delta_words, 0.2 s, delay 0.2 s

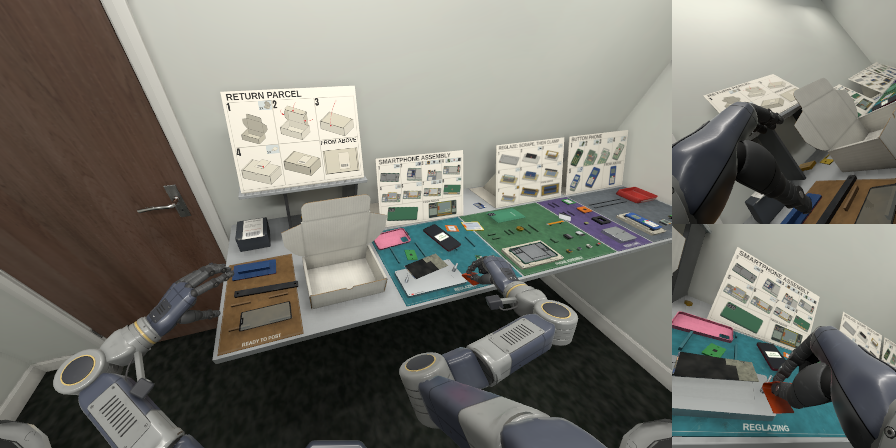R 417 561 438, -17 80 57, 9 -57 82, 0, tips 14 35 125, 18 43 122, 7 45 63, -10 43 56, -22 42 51. L -282 487 310, 51 57 65, -35 82 -45, 96, tips 15 12 123, 21 -106 124, 4 -106 125, -13 -107 122, -28 -104 102. Base. Head 0 40. Camera 663, 0 65 76, 100 0 0

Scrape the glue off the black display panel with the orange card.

R right 7 up 14 near 5 tipaway 0 open 1t506522493i503484490m500500500r500500500l500500500 L right 0 B500500500 E500500
